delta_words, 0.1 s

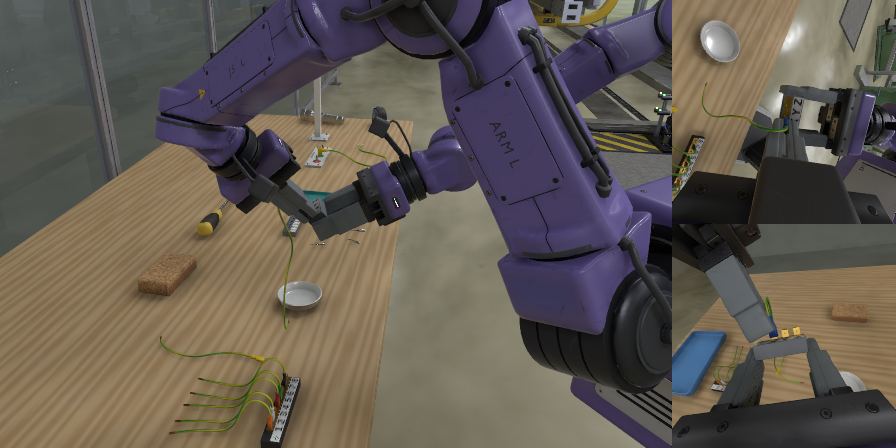R -21 348 720, -90 42 -10, -12 -2 99, 49. L -45 320 697, 57 73 39, 77 -64 8, 4. Camera 563, 0 44 90, 100 0 0

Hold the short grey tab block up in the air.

R left 4 up 5 away 2 tipleft 1 close 10 L right 2 down 5 away 4 tipnear 6 cw 5 tipright 1 close 4
